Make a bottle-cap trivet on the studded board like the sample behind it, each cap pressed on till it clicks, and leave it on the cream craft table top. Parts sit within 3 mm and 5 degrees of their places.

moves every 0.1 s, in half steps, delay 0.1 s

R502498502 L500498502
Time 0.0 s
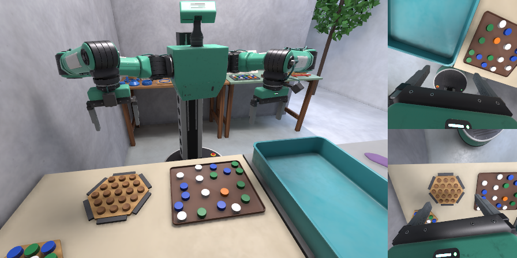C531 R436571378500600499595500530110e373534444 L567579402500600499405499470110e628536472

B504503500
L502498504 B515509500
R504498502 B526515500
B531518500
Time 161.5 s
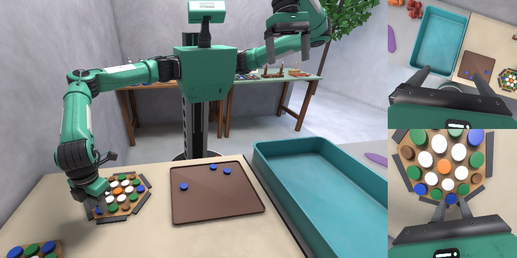C531 R422625342500600500593500463037e389548427 L571524393512592463403502474110e632506469

R580474536e509484493
R588482537
R591492539
R589496539
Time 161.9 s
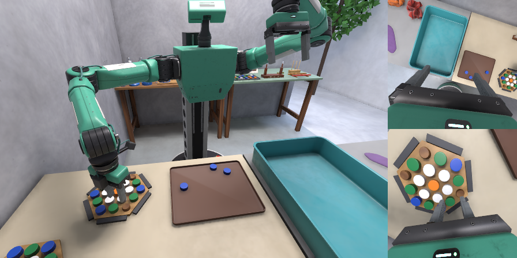C531 R438620348500600499593500463039e390545426 L571524393512592463404502474110e632506469

R589496539
R588496537
R589498539e537492472
R591498539
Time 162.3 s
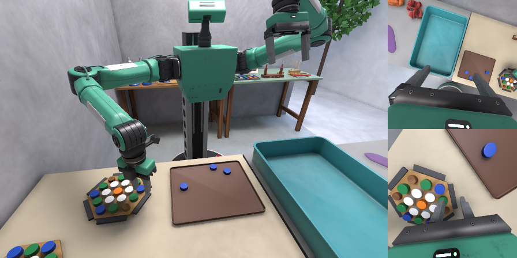C531 R456620355500600500593500463039e394545423 L571524393512592463403502474110e632506469

R589498539
R589502539
R586508537
R580512534500500500500
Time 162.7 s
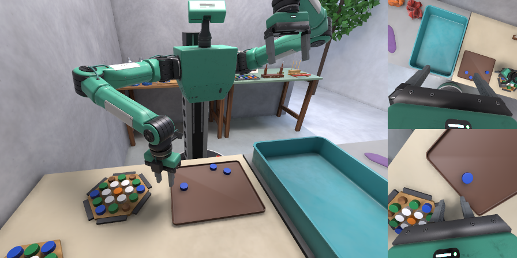C531 R475620363500600500593500463039e402544417 L571524393512592463403502474110e632506469

R561516526
R540520518
R519518512
R507510505
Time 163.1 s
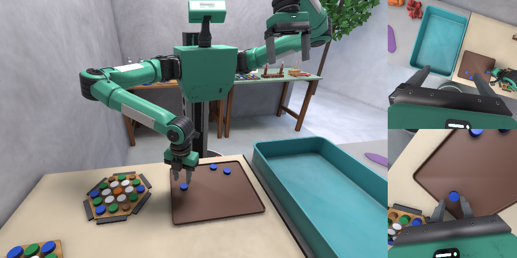C531 R488624368500600500593500463039e410546413 L571524393512592463403502474110e632506469

R500504502e510500495
R500500502e506494497
Re506496497
hold
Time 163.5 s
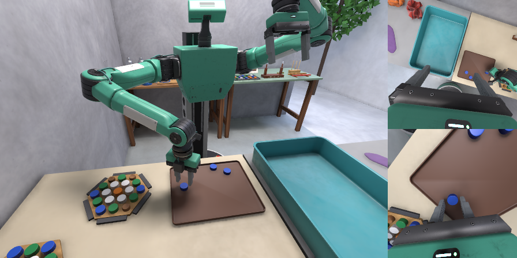C531 R489626368500600500593500463039e411545412 L571524393512592463404502474110e632506469

R500498502
R500506502
R500514502
R500516502
